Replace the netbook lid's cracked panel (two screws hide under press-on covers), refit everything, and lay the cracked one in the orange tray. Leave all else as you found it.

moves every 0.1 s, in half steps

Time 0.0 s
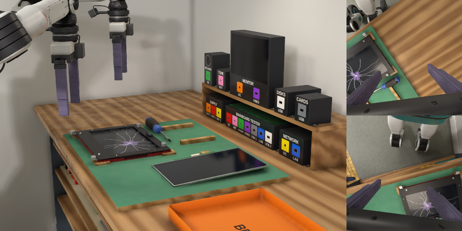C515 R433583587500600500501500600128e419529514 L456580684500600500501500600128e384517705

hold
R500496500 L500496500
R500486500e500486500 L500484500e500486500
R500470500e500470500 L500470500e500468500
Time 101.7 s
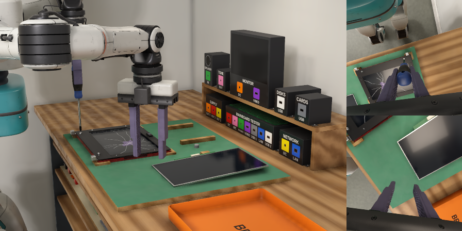C515 R487601544500600500596500471050e447528480 L428578642500600500471500596031e408520714

L500518500498476501500e495500504
L500510500500454500500e495494504
L498504501500416500500e494488502
L498504501500398500500
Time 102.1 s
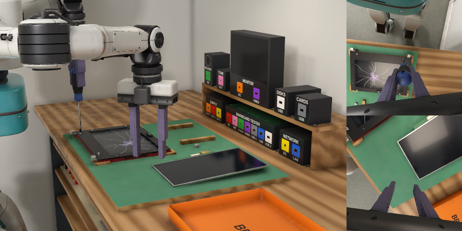C515 R486601544500600500596500471050e447528480 L428579642500600500431500572031e407519714

L498504501500394500500
L498504501500394500500e493482498
L498504501500394500500
L497504500500394500500
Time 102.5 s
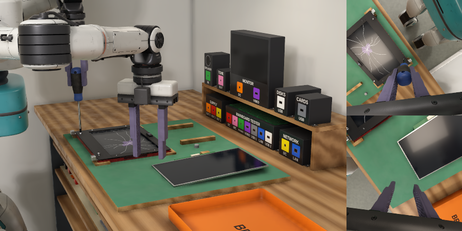C515 R486601544500600500596500471050e447528480 L428579642500600500400500499031e406515714

L497504500500394500500e493480498
L499504498500394500500
L499504498500394500500
L499504498500394500500e493478495
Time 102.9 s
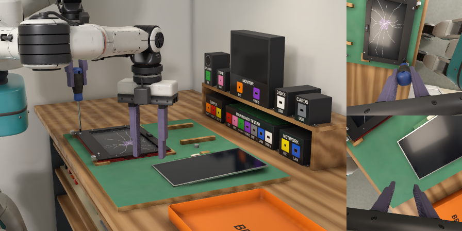C515 R487601544500600500596500471050e447528480 L427579642500600500432500427031e405511714

L499504498500394500500
L499504498500394500500
L500504500500394500500e493478495
L500504500500394500500
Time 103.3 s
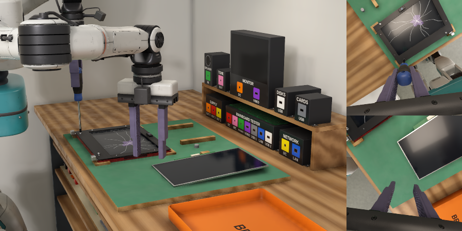C515 R487601544500600500596500471050e447528480 L428579642500600500507500400031e403506713

L499504498500394500500
L499504498500394500500e494474490
L500504500500396500500
L502504499500394500500
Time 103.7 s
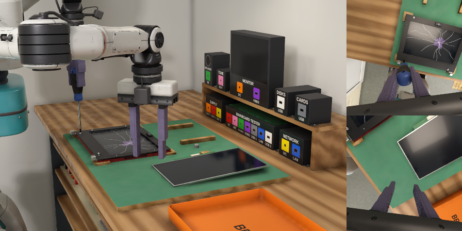C515 R486601544500600500596500471050e447528480 L428579642501600500577499436031e401500712

L502504499500402500500
L500504500500440500500
L500504500500478500500
hold
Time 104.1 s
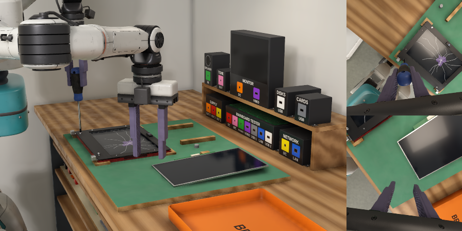C515 R486601544500600500596500471050e447528480 L428579642500600500595500470031e400498710

hold
L500496500
L500488500500510500500
L498488501500550500500e498502501
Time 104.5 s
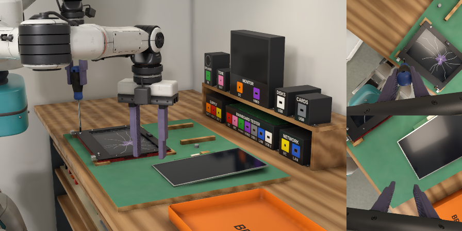C515 R487601544500600500596500471050e447528480 L428578642500600500592500462031e400498710

L497494500500592500500e505516506
L498500501500610500500
L501500502500612500500
L498500501500612500500e508522506
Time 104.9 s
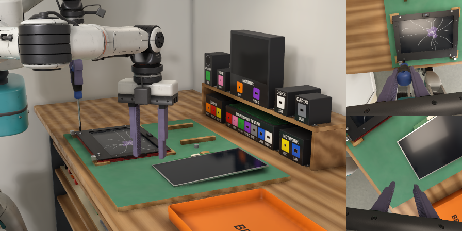C515 R487601544500600500596500471050e447528480 L427577642500600500534500406031e402503712

L500500500500612500500
L500500500500612500500
L500500503500612500500
L500500503500612500500e505524506
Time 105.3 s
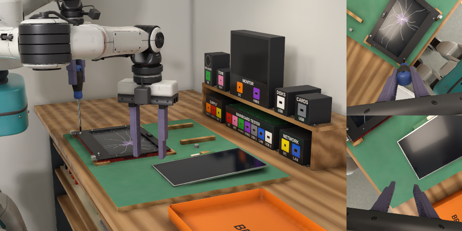C515 R487601544500600500596500471050e447528480 L427577642500600500451500413031e404508714

L500500500500612500500
L500500500500614500500
L501500502500614500500e508522501
L501500502500612500500
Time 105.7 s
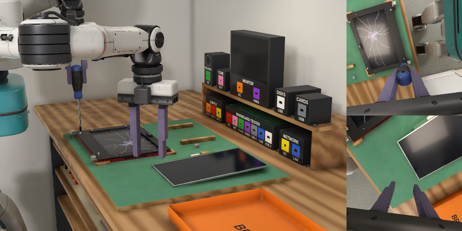C515 R487601544500600500596500471050e447528480 L428577643500600500402500482031e405514714

L502500499500612500500e508520501
L502500499500614500500
L503500500501614502500e510518499
L501502502501612502500
